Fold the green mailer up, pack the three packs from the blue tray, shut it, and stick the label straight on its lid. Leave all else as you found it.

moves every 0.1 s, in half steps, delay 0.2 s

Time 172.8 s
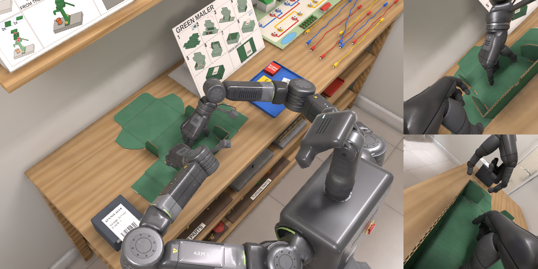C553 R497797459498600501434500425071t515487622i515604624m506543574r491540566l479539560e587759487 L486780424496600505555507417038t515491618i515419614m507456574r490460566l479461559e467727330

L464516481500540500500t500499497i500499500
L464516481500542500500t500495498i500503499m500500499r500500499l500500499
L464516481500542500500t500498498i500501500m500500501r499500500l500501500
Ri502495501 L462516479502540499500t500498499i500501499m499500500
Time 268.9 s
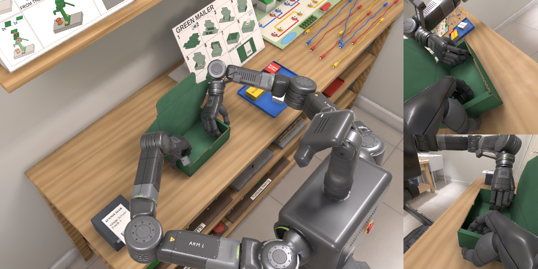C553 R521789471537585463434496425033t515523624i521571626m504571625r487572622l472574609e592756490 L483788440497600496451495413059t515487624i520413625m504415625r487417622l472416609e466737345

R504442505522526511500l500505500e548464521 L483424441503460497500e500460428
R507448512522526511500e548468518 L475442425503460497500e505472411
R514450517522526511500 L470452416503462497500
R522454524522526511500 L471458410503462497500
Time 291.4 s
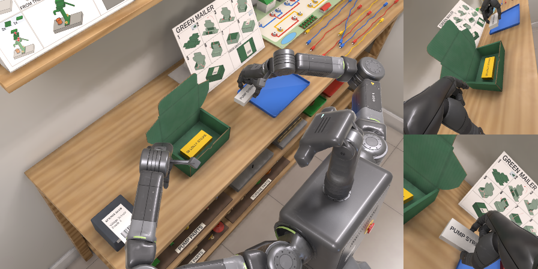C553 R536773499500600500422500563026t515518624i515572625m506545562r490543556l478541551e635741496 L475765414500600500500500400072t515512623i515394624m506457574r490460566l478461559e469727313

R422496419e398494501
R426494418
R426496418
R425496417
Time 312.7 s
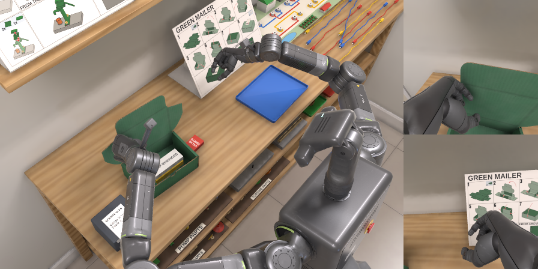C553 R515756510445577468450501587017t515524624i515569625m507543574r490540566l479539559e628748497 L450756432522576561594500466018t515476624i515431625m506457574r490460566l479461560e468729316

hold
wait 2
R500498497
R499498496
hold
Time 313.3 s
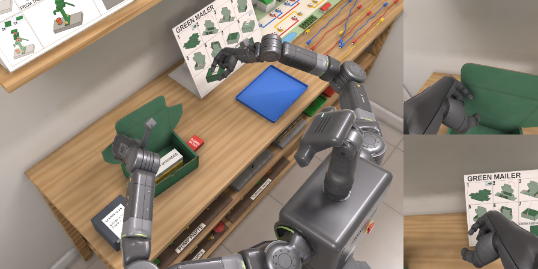C553 R515756509445577468450500587018t515524624i515570625m507543574r490540566l479539559e628748497 L450756432522577561594500466018t515476624i515430625m506457574r490460566l479461560e468729316

hold
hold
R511504491509490492500t500497500i500503500 L527494470e507496471
R522512482519480482500t500491500i500509500 L550492441e515500442
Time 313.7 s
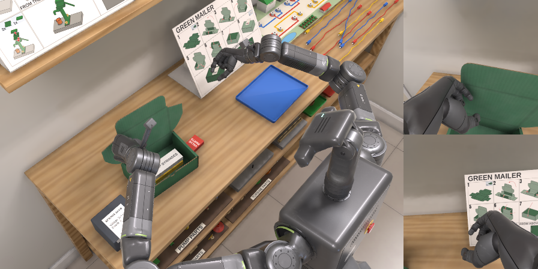C553 R515756509445577468450500587018t515524624i515570625m507543574r490540566l479539559e628748497 L450756432522577560594500466018t515476624i515430625m506457574r490460566l479461560e468729316

R530514476525476477500t500486500i500514500 L559490427e520500432
R531514475524476475500t500488500i500512500 L551494433
R528516477524476475500 L543494439
R528520477525474474500 L538496446
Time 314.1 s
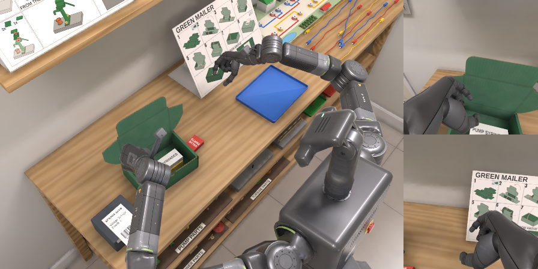C553 R520759506460587473439496579037t515511624i515583625m507543574r490540566l479539559e630746497 L460755421521576561594501466018t515476624i515430625m506457574r490460566l479461560e471729304

R527518476525474474500 L525496464
R528516475524474475500
R528518475524476475500 L503498497
R530520476524476475500
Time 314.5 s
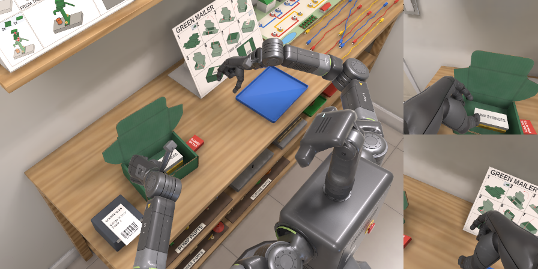C553 R526764501479596483425495566040t515509624i515585625m507543574r490540566l479539559e630745497 L465755413522576561594500466018t515476624i515430625m506457574r490460566l479461560e474731297

R528518475524476475500
R527516476522476477500
R517510483516484485500
R509504492
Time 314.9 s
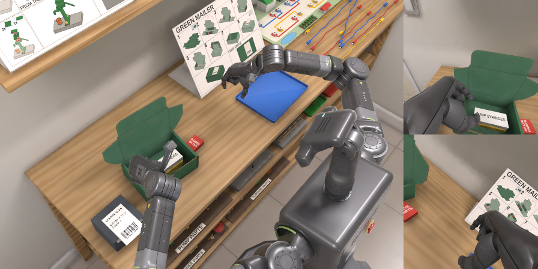C553 R532768497497600497415499553040t515509624i515585625m507543574r490540566l479539559e629743497 L465755413522577561594500466018t515476624i515430625m506457574r490460566l479461560e474731297

hold
hold
hold
B500503499
B502512496
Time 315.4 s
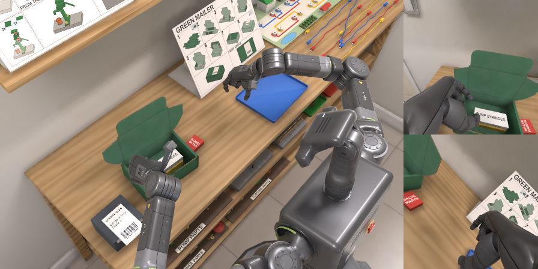C553 R533769497500600501413500550040t515509624i515585625m507543574r490540566l479539559e629743497 L465755413522577560594500466018t515476624i515430625m506457574r490460566l479461560e474731297

B503525491
B505539487
B507550483
B509557481
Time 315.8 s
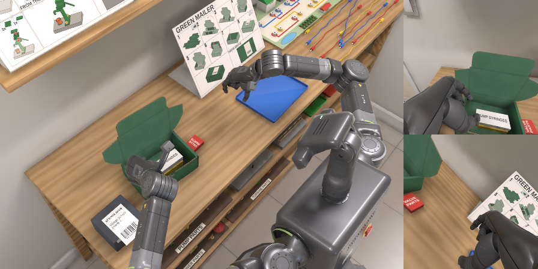C553 R530769493500600500415500552040t515509624i515585625m507543574r490540566l479539559e625743490 L460755411523577560593500464018t515476624i515430625m506457574r490460566l479461560e466731294

B509560479
B508561479
B508558480
B507552482
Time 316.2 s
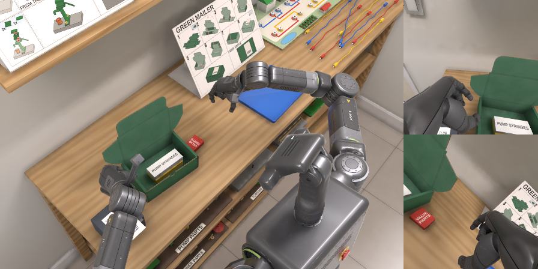C553 R517769480500600501418500557040t515509624i515585625m507543574r490540566l479539559e613743473 L442755403527576559591500458018t515476624i515430625m506457574r490460566l479461560e443731286

B506543485
B505532489
B503520493
hold
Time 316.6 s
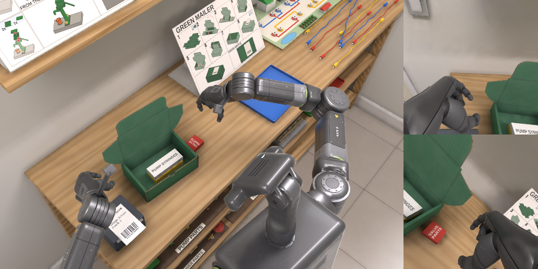C553 R507769471500600501420500561040t515509624i515585625m507543574r490540566l479539559e604743459 L429755397530576557589500454018t515476624i515430625m506457574r490460566l479461560e424730281

hold
hold
hold
hold
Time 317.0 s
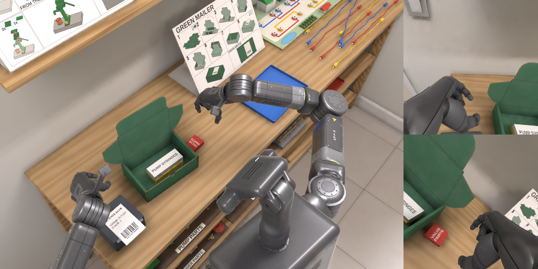C553 R508769471500600500421500561040t515509624i515585625m507543574r490540566l479539559e603743458 L429754397529577557589500454018t515476624i515430625m506457574r490460566l479461560e423730281

hold
hold
hold
R489522483500502500500
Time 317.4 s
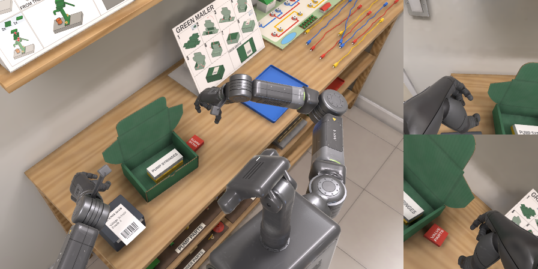C553 R507769471500600500421500561040t515509624i515585625m507543574r490540566l479539559e602743458 L428755397530577557589500454018t515476624i515430625m506457574r490460566l479461560e423731281

R473548470500504500500
R463568461500504500500
R464566462500504500500
R464568465498504501500
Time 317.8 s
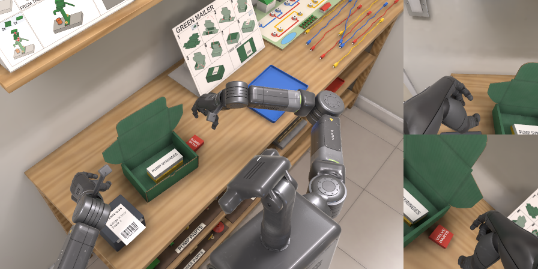C553 R503776466500600500422500563040t515509624i515585625m507543574r490540566l479539559e599746459 L428755397530577557589500454018t515476624i515430625m506457574r490460566l479461560e423731281

R466564471498504501500
R478542482
L502498499
hold
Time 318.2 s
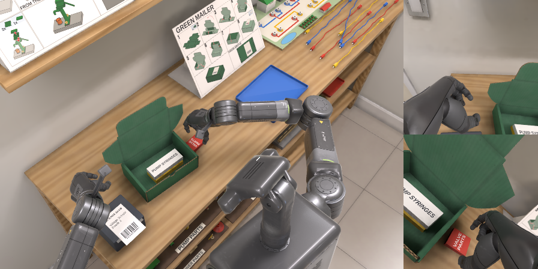C553 R496789461500600500424500564040t515509624i515585625m507543574r490540566l479539559e593752459 L428755397530577557589500454018t515476624i515430625m506457574r490460566l479461560e423731281

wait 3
R503498500
hold
R503498500
hold
hold
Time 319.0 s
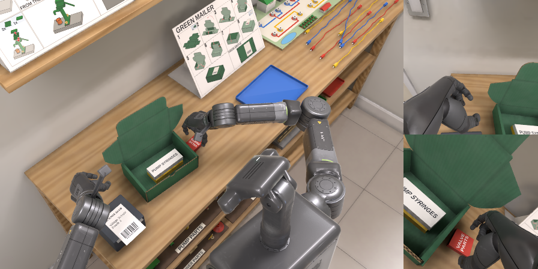C553 R496789461500600500423500564040t515509624i515585625m507543574r490540566l479539559e593752459 L428755397530577557589500454018t515476624i515430625m506457574r490460566l479461560e423731281

R502520499502502499500
R502540499
R502542499e502512499
R502528499
hold
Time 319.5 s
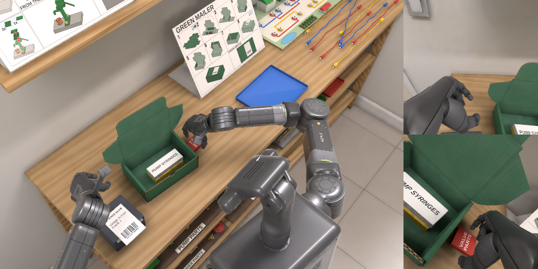C553 R496795461501600500424500565040t515509624i515585625m507543574r490540566l479539559e593755459 L428755397530577557589500454018t515476624i515430625m506457574r490460566l479461560e423731281

hold
hold
Rt500507500i500495500
hold
Ri500495500
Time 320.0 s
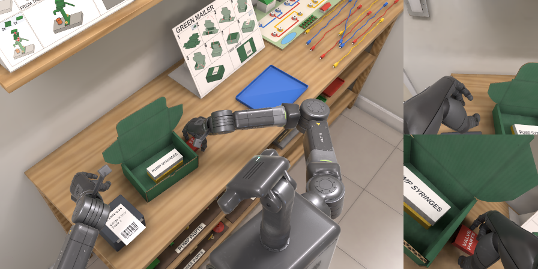C553 R496796461500600500424500565039t515510624i515584625m507543574r490540566l479539559e593755459 L428755397530577557589500454018t515476624i515430625m506457574r490460566l479461560e423731281

Rt500504500i500495500
Ri500495500
Rt500503500i499495500
Rt500503500i499495500
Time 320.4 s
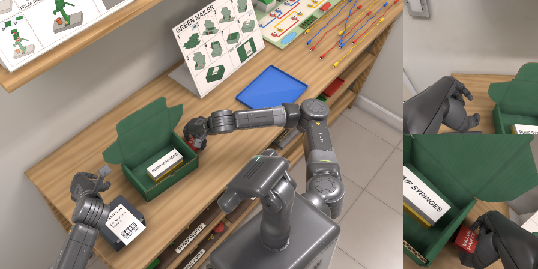C553 R496796461500600500424500565028t515517624i515577625m507543574r490540566l479539559e593755459 L428755397530577557589500454018t515476624i515430625m506457574r490460566l479461560e423731281

Rt500504500i500498500
Ri501497500r500500499
Rt501507499i502492499m500500497r500500497l500500498
Rt501511498i501488498
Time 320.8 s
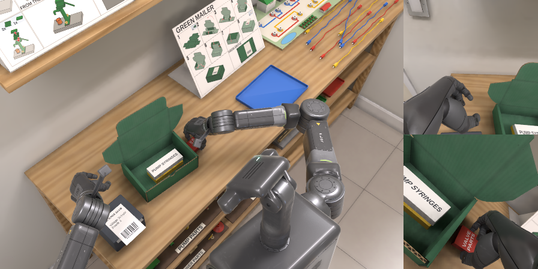C553 R496796461500600500424500565026t515518625i515575626m507543574r490540566l479539559e593755459 L428755397530577557589500454018t515476624i515430625m506457574r490460566l479461560e423731281

Rm500500497r500500497l500500497
Rt501512498i501487498m500500497r500500497
Rm500500497r500500497l501501498
Rm500500497r500500497l501501498
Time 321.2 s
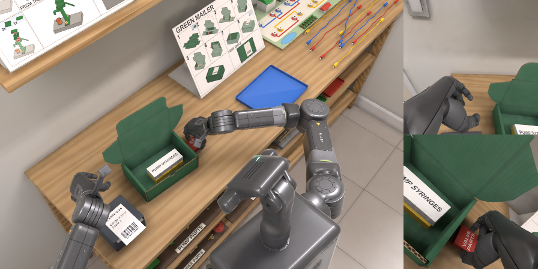C553 R496796461500600500424500565024t515519624i515574626m507543570r490540562l479540556e593755459 L428755397530577557589500454018t515476624i515430625m506457574r490460566l479461560e423731281

Rm500500497r500500497l500501498
hold
Rm500500497r500501497l500500498
hold
R503492497m500500497l500501498
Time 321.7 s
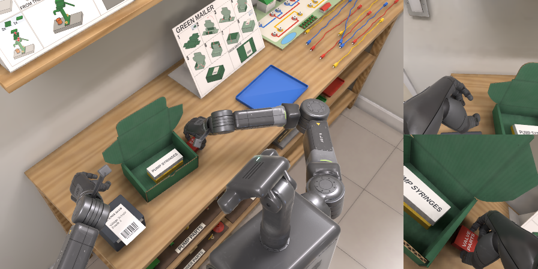C553 R496796461500600500424500565024t515519624i515574626m507544566r490540559l479541553e593755459 L428755397530577557589500454018t515476624i515430625m506457574r490460566l479461560e423731281

R506454495500504500500
R508410488500506500500m500501498r499501499
R504384473500508500500
R494390461500510500500
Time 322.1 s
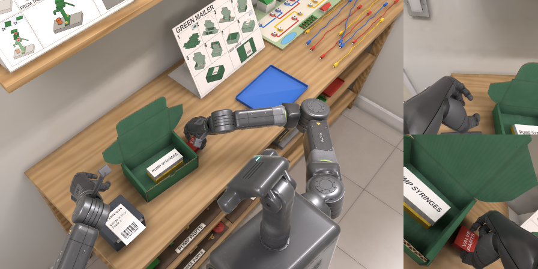C553 R497791460500600500425500566024t515519624i515574626m507544563r490541557l478542552e592752459 L428755397530577557589500454018t515476624i515430625m506457574r490460566l479461560e423731281

R464422447500510500500m500501500r500502499e428460504
R434456435500510500500e398470498
R414482426500510500500e379480490
R408492425500510500500e376488480
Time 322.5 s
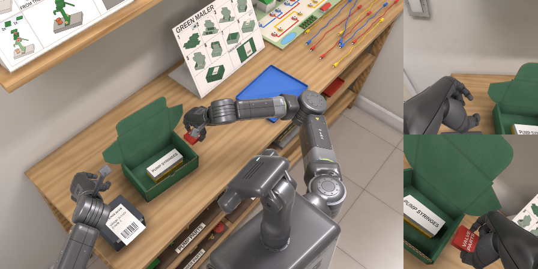C553 R491773450500600500430500571025t515519624i515574626m507545562r490543556l478542551e580744460 L428755397530577557589500454018t515476624i515430625m506457574r490460566l479461560e423731281

R412508430500510500500e383496474
R425518440500508500500e405502472
R456518461
R485506484501502502500
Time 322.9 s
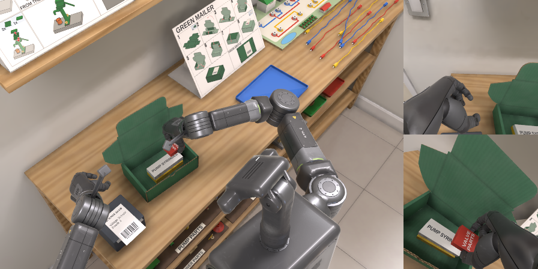C553 R475773438501600500434500575025t515519624i515574626m507545563r490543556l478542551e558743455 L428755397530576557589500454018t515476624i515430625m506457574r490460566l479461560e423731281

hold
hold
R503498500
R502512499
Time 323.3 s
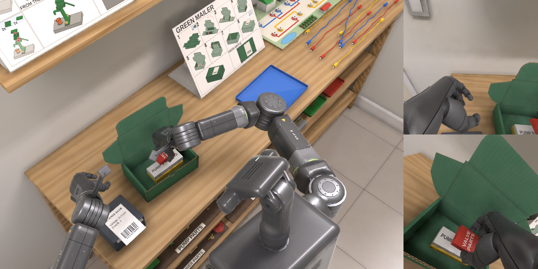C553 R471775435500600501436500576025t515519624i515574626m507545563r490543556l478542551e555743454 L428755397530577557589500454018t515476624i515430625m506457574r490460566l479461560e423730281

R502534499
R503548500
R504542502
R503528500
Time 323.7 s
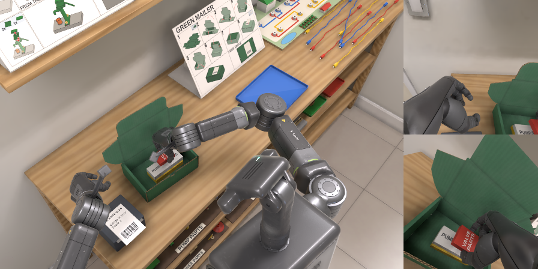C553 R471779435500600501435500576025t515519624i515574626m507545563r490543556l478542551e555747454 L428755397530576557589500454018t515476624i515430625m506457574r490460566l479461560e423731281

R503518500
R503508500
R503502500
hold
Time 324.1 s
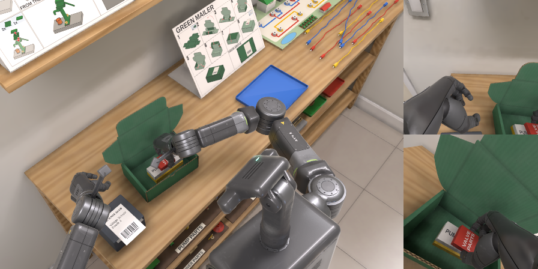C553 R471785435500600501435500576025t515519624i515574626m507545563r490543556l478542551e556749454 L428755397530576557589500454018t515476624i515430625m506457574r490460566l479461560e423731281

hold
Rt500506499i501494499
Rt500501500i500500501
Rt500499500i500501500
Rt500498500i500501500
R503500500t500498500i500502499
Rt500497500i500503500
Rt500495500i500506500m500499504r500499504l500498502
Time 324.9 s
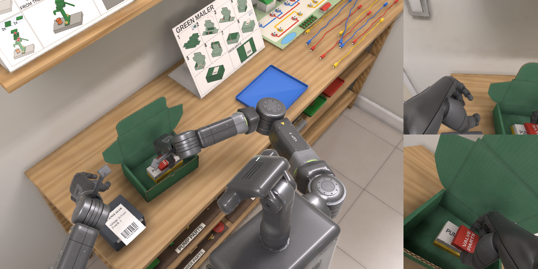C553 R471785435500600500435500576029t515517624i515576626m507545563r490543556l478542551e556749454 L428755397530576557589500454018t515476624i515430625m506457574r490460566l479461560e423731281

Rt500497500i500504500m500498507l501498503
Rm500498507r500498507l501498506
Rm500500506
R506478498m500500505r500501503 L491498518
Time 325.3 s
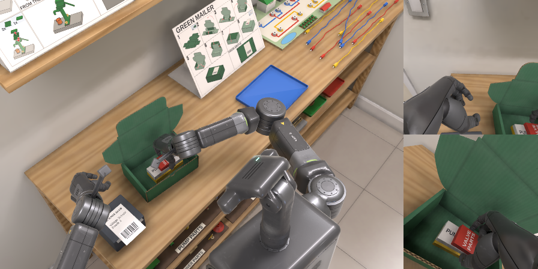C553 R471786435500600501435500576034t515513624i515581626m507543569r490541560l479539555e556749454 L428755397530576557589500454018t515476624i515430625m506457574r490460566l479461560e423731281

R510442497498500501500r500500502l500500502 L471502550500504500500
R526418507r500500502l500500502 L454504576500506500500
R546420525e541456516 L446506585500506500500
R567438541r500499501 L457502568
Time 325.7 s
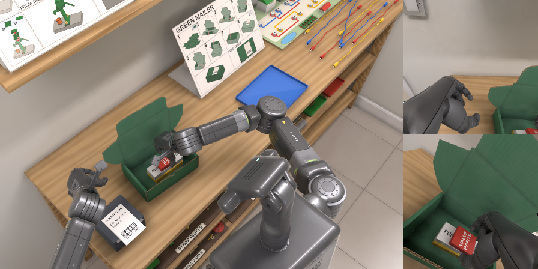C553 R474775436500600500435500576034t515513624i515581626m507543574r490541565l479539559e557746455 L422756407532577556587500451018t515476624i515430625m506457574r490460566l479461560e421730288

R579450549r500499501 L481498536
R586460552 L498496510
R585460554
R577466554497504505500t500506500i500495500
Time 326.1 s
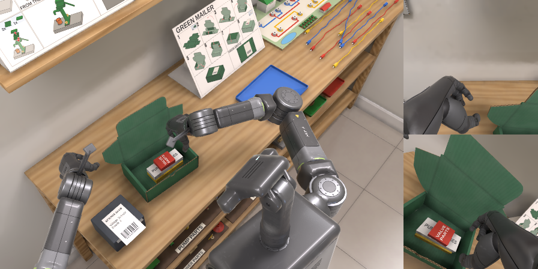C553 R487767444500600500435500576034t515513624i515581626m507543574r490540566l479539559e572741459 L417756414532576556587500451018t515476624i515430625m506457574r490460566l479461560e419729296

R564474554490510516500t500511500i500489500
R557480551485514525500t500504500i500496500
R553482550481516528500i500499500e597514493
R547480552483516529500t500503500i500497500e594512488
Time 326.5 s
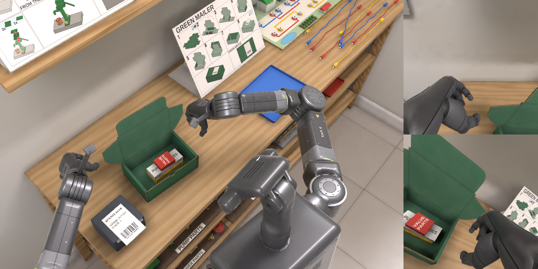C553 R499761454490599495440498580023t515520624i515573626m507543574r490540566l479539559e590742460 L417756414532576556587500451018t515476624i515430625m506457574r490460566l479461560e419729296

R540482555483516529500t500503499i500494499e583512484
R525484559483516529500t501507499i501491499m500500498r500500498l500500498
R504488559483518529500t500499500i500499500m500500501r500500501l501500500
R483492555483518529500t500503500i500497500m499500500r500501500
